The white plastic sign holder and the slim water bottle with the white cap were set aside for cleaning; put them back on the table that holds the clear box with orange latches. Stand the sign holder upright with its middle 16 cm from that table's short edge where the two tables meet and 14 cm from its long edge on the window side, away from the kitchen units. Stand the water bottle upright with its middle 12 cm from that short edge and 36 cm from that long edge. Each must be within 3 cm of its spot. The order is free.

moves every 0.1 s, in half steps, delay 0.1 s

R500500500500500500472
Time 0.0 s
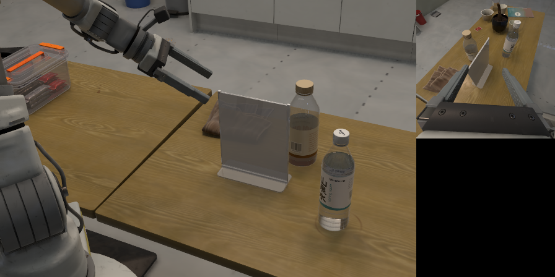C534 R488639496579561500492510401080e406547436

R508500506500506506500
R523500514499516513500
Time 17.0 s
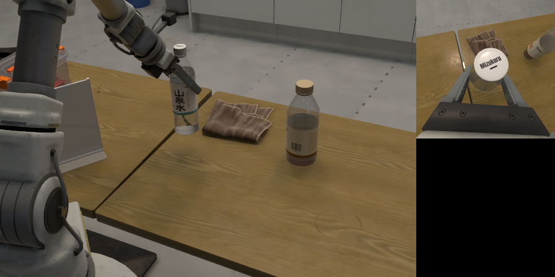C534 R472660539543580541569500428060e435554448

R413494582500468500500
R411496583500468500500
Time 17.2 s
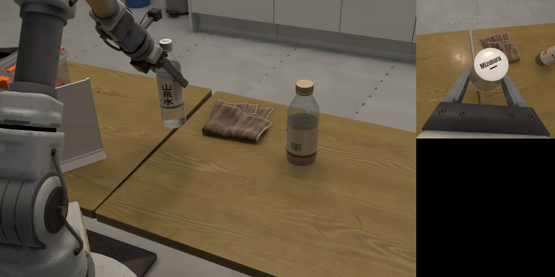C534 R464660547538580546577500436060e435556451

R413498582500470500500
R416506579502472501500
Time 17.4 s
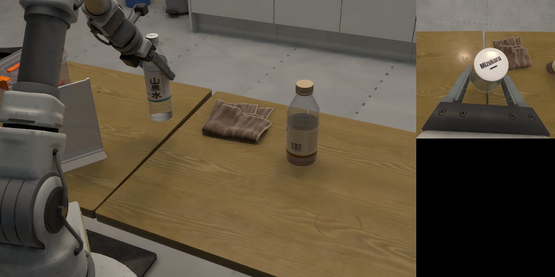C534 R455659556533580549583499445060e435559454

R424518571502478501500
R441534556502484499500
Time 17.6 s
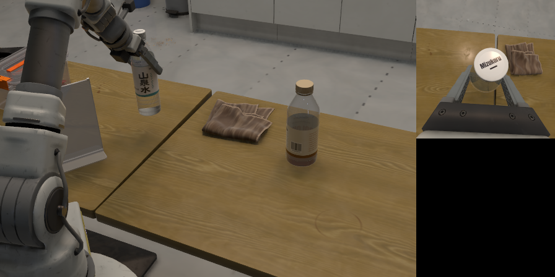C534 R447660564528580552588500453060e435564458

R454544542500492500500
R473546524
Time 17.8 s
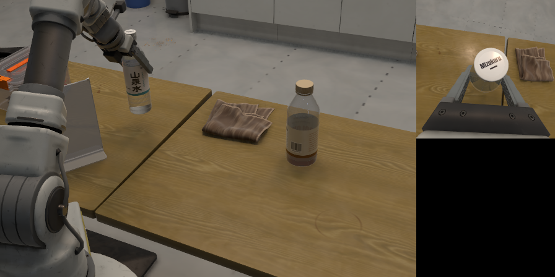C534 R440663570525580554591500458060e434568462

R485544513
R495534505e483520515
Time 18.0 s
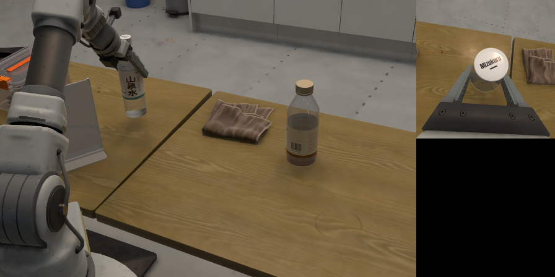C534 R437668573524580554591500459060e433573466

R498524501
R499510498
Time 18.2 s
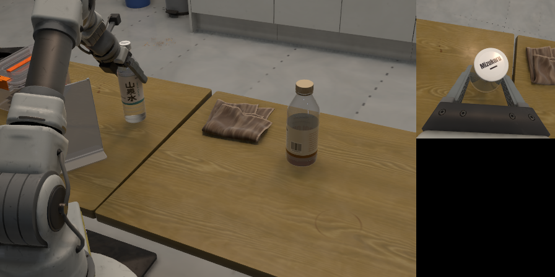C534 R436672574524580555591500459060e431575468

R499502498
hold
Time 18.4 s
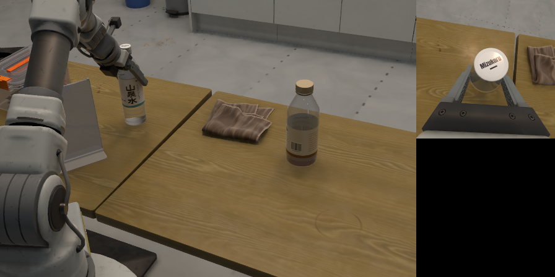C534 R436674574524580555591500459060e430576468

hold
R500502500500500500520
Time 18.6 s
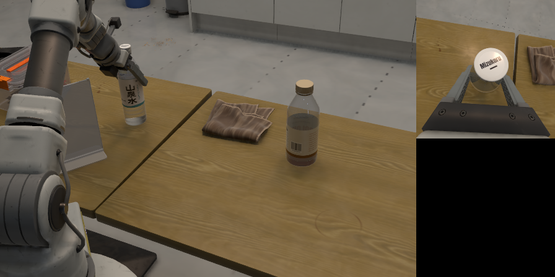C534 R436674574524580555591500459060e430576468

hold
hold
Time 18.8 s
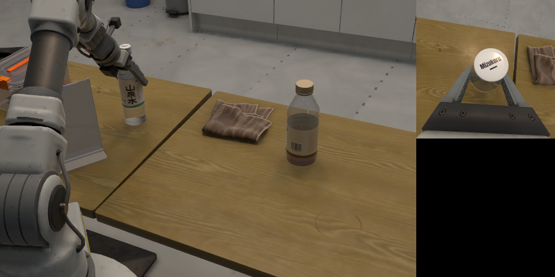C534 R436674574524580555591500459068e430576468

hold
R498494494
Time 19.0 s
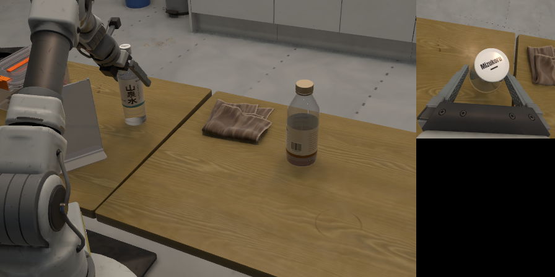C534 R436674574524580555591500459080e430576468

R494480485
R488460472
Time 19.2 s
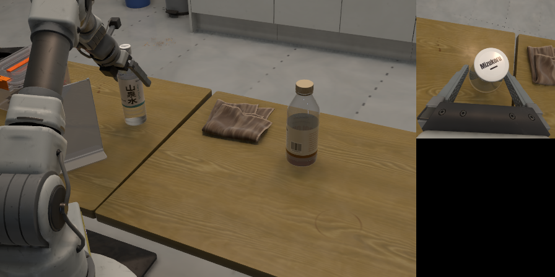C534 R436674573524580555591500459080e430575468

R483442461
R478428452
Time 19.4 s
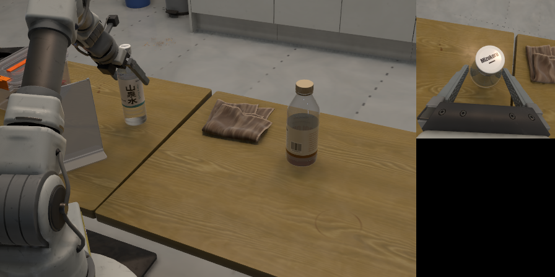C534 R435670571524580555591500459080e430572466

R475420447
R476420444
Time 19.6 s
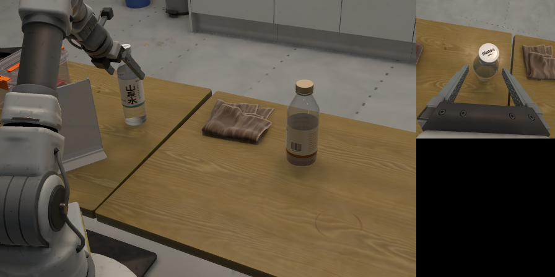C534 R433663566524580555591500460080e429566461

R477424446
R481436455
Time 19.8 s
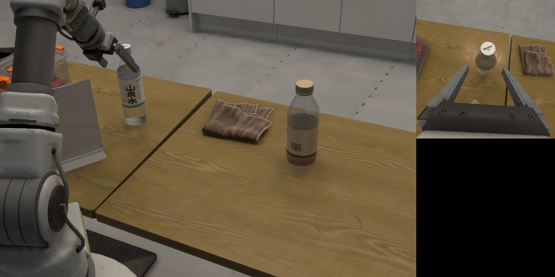C534 R430655561524580555591500459080e429559454

R484450465
R490466478
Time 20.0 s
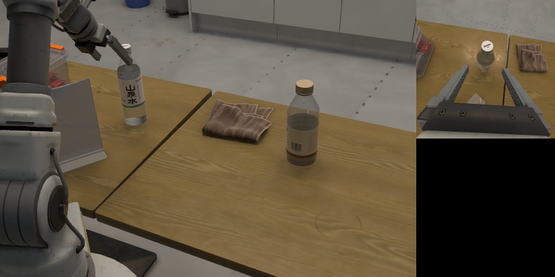C534 R428648556524580555591500460080e428554449

R495484489
hold
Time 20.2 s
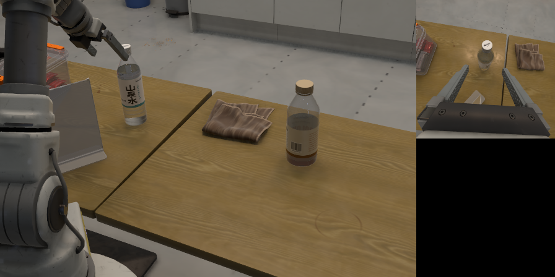C534 R427644554524580555591500459080e428552446

hold
hold
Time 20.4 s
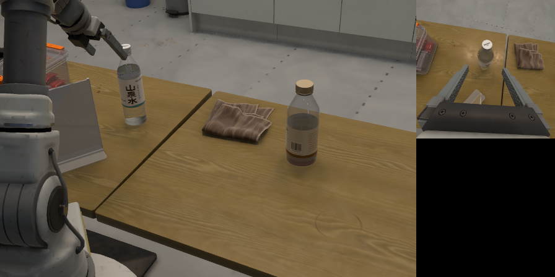C534 R427644553524580555591500459080e428552445

hold
hold
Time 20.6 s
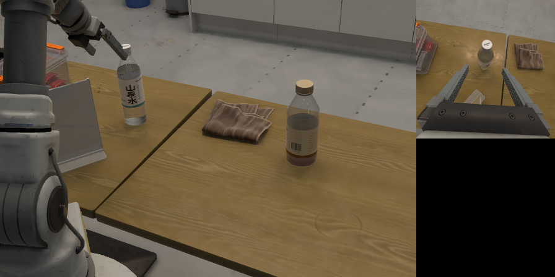C534 R427644553524580555591500459080e428552445

hold
hold
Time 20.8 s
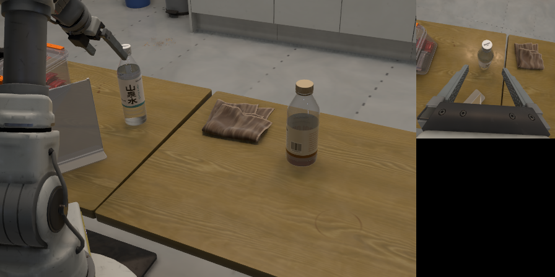C534 R427644553524580555591500459080e428552445

hold
hold
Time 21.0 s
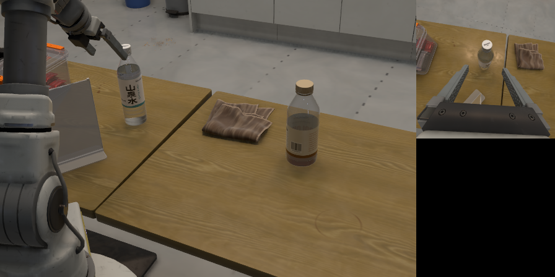C534 R427644553524580555591500459080e428552445

done
